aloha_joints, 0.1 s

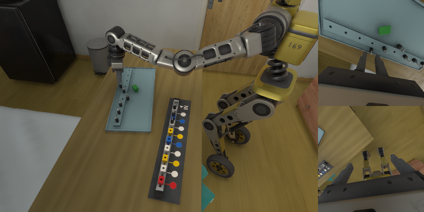R joints 123 18 -87 98 -57 98 -97, 341 -16 300, 0 0 -100, 0 -100 0, 110. L joints 64 46 -31 48 -133 101 30, 532 517 73, 5 5 -100, -68 73 0, 24. Torso joints 367. Base. Camera -30 984 641, 39 -56 -73, -81 -59 1
[1.118, 0.805, -0.550, 0.840, -2.316, 1.758, 0.521, 0.22, 2.151, 0.318, -1.523, 1.718, -0.988, 1.704, -1.687, 1.00, 0.367, 0.000, 0.000, 0.000]

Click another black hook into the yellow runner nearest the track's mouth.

[1.119, 0.805, -0.550, 0.837, -2.316, 1.755, 0.517, 0.22, 2.150, 0.318, -1.523, 1.717, -0.988, 1.704, -1.687, 1.00, 0.367, 0.000, 0.000, 0.000]
